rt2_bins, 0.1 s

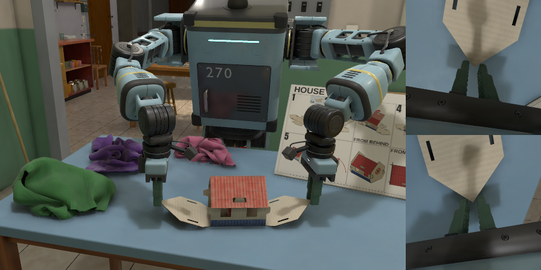R 607 -112 54, 0 -1 -100, 97 26 0, 16. L 502 272 53, 0 0 -100, -96 -27 0, 16. Base. Camera 1328 151 490, -92 -19 -33, -21 98 2

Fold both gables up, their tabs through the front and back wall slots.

0 127 130 133 128 128 128 218 129 125 133 128 128 128 218 128 128 128
